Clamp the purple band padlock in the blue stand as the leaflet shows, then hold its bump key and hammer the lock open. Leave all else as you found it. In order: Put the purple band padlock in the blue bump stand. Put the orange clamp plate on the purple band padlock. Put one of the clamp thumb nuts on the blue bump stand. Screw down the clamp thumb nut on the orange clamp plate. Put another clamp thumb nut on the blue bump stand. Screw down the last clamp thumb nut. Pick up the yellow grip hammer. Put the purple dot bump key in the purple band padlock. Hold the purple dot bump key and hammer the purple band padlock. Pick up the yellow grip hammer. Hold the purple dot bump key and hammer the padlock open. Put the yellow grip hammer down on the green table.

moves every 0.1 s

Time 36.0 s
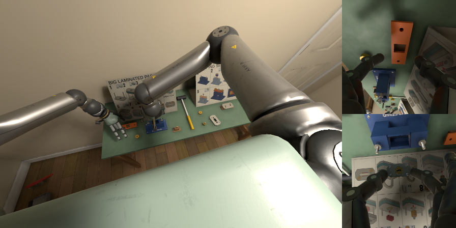C558 R476648340491591539403500477035t500472645i523578645m500526646r477578645e540547340 L423669336530595507477500597050t500535645i523399630m500467647r477399630e373569268 E484558

hold
R502498499
hold
hold
R502499499 L502499499
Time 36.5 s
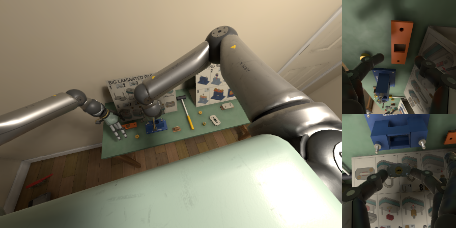C558 R476648340491591540403500477035t500472645i523578645m500526646r477578645e540546340 L423669336530595507477500597050t500535645i523399630m500467647r477399630e373569268 E484558

R503500499 L503499500
hold
hold
R502498499
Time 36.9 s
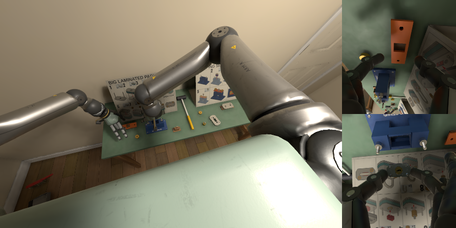C558 R476648340491591540403500477035t500472645i523578645m500526646r477578645e540547340 L423669336530595507477500597050t500535645i523399630m500467647r477399630e374569269 E484558

hold
R501498500497500499500
R501499500492500498500
R500499501487500498500
